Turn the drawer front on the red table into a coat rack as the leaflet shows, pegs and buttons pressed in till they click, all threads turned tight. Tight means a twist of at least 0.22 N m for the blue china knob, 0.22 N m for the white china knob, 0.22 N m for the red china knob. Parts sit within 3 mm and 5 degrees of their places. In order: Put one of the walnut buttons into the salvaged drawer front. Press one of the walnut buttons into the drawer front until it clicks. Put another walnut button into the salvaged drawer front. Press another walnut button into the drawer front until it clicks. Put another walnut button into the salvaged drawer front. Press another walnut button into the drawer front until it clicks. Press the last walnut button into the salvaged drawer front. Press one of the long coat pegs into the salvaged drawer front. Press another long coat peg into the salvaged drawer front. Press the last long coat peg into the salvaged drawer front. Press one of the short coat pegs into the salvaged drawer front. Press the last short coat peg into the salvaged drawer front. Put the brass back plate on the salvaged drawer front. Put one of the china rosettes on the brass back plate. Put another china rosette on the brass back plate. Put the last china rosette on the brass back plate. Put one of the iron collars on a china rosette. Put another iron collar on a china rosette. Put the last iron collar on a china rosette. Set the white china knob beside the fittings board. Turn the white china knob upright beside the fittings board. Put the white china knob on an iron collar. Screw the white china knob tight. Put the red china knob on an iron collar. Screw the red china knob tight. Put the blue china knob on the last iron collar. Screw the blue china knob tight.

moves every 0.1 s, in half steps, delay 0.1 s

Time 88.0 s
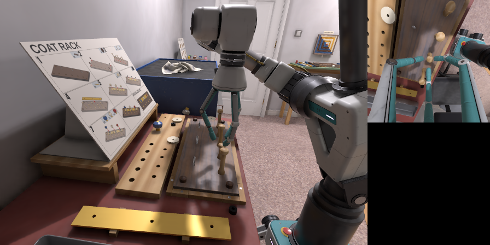C525 R527562371500600500597500476041t500473699i523513699m477513700e523498458

R431458409500430500500t500485500i514508500m486508500e470502411
R422482398501420502500t500490500
R418492395499418503500
R417496393499418503500
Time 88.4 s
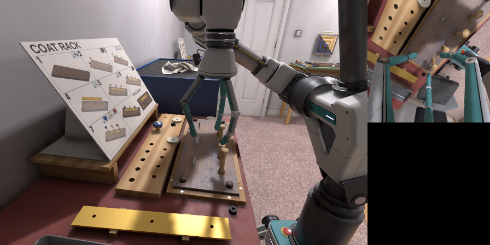C525 R514555355501600500598499518076t500455699i538522699m462522700e518499439

R417498393499418503500
R417500393499416503500
R418506395499416503500
R423524399499416503500
